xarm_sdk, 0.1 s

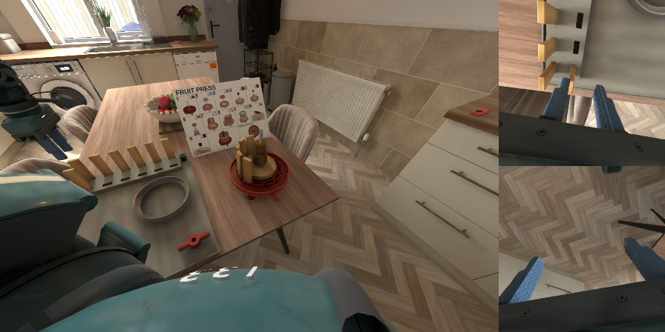R 327 -352 342, 0 0 -100, 0 100 0, 110. L 215 698 204, 0 0 -100, -68 -73 0, 33. Base. Head 26 43. Camera 104 36 507, 66 32 -68, 43 -90 0
right.set_servo_cartesian([327.0, -352.3, 342.1, 180.0, 0.0, 180.0])
right.set_gripper_position(850)
left.set_servo_cartesian([214.9, 697.9, 204.1, -179.9, 0.0, -43.1])
left.set_gripper_position(256)
base.move(0.0, 0.0, 0.0)
head.move(25.7, 43.0)

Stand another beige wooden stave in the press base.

right.set_servo_cartesian([327.1, -352.4, 342.3, 180.0, 0.0, 180.0])
left.set_servo_cartesian([199.8, 729.7, 166.2, -179.8, -0.1, -39.2])
base.move(0.1, 0.1, 0.0)
head.move(25.6, 43.0)
